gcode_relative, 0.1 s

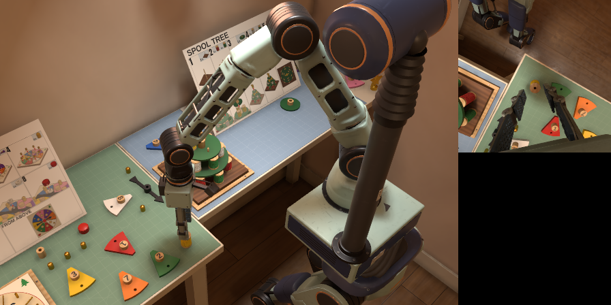R 274 354 85, -1 0 -100, -71 70 0, 46. Base. Camera -401 781 1125, 54 -46 -70, -65 -76 0

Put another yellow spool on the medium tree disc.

G91 G1 X0.0 Y0.6 Z-11.0 A-0.2 B0.1 C-0.3 S46.1
